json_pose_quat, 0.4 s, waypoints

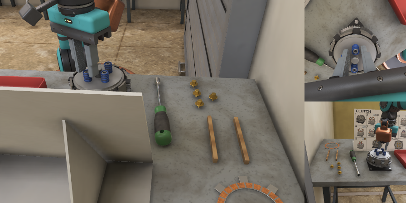R 576 164 105, 0 0 -100, -56 -83 0, 25. Camera 1065 284 391, -79 2 -61, 3 100 0
{"arm": {"position": [0.576, 0.164, 0.105], "rotation": [0.001, -0.956, 0.293, 0.001], "gripper": 0.025}}

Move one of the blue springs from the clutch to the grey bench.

{"arm": {"position": [0.576, 0.163, 0.097], "rotation": [0.001, -0.955, 0.295, 0.000]}}
